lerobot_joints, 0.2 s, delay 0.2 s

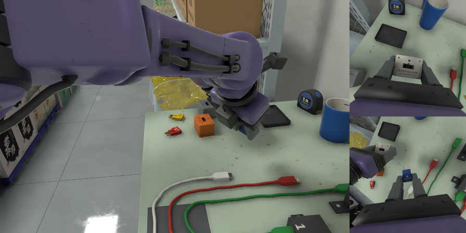R joints 109 19 58 79 107 43 2, 627 5 129, 30 44 -85, 60 -77 -19, 27. L joints 87 31 78 85 24 76 59, 677 150 79, 65 14 -75, 20 -98 -2, 64. Torso joints 741. Camera 469 -475 439, 2 87 -49, 100 -6 -6
{"right_j1.pos": 108.7, "right_j2.pos": 18.6, "right_j3.pos": 57.7, "right_j4.pos": 78.8, "right_j5.pos": 107.4, "right_j6.pos": 43.5, "right_j7.pos": 1.6, "right_grip.pos": 29, "left_j1.pos": 86.9, "left_j2.pos": 30.9, "left_j3.pos": 77.9, "left_j4.pos": 85.5, "left_j5.pos": 24.4, "left_j6.pos": 76.5, "left_j7.pos": 59.3, "left_grip.pos": 68, "t1.pos": 741.3}

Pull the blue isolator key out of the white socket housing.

{"right_j1.pos": 103.3, "right_j2.pos": 18.9, "right_j3.pos": 57.8, "right_j4.pos": 76.6, "right_j5.pos": 103.3, "right_j6.pos": 35.8, "right_j7.pos": -9.5, "right_grip.pos": 0, "left_j1.pos": 81.8, "left_j2.pos": 27.7, "left_j3.pos": 77.8, "left_j4.pos": 78.5, "left_j5.pos": 26.0, "left_j6.pos": 73.0, "left_j7.pos": 61.2, "left_grip.pos": 57, "t1.pos": 741.4}
